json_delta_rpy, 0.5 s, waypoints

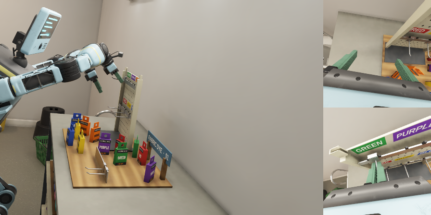R 646 122 1183, 68 21 -71, 12 -98 -17, 3. L 543 264 1092, 56 0 -83, 1 -100 0, 110. Base. Camera 438 -1658 1420, 25 95 -19, 96 -22 17

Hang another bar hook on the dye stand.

{"right": {"position": {"x": 0.1, "y": 0.7, "z": -12.8}, "rotation": {"roll": -0.2, "pitch": -0.9, "yaw": 0.0}, "grip": 0.00}, "left": {"position": {"x": -0.1, "y": 0.1, "z": 0.0}}}
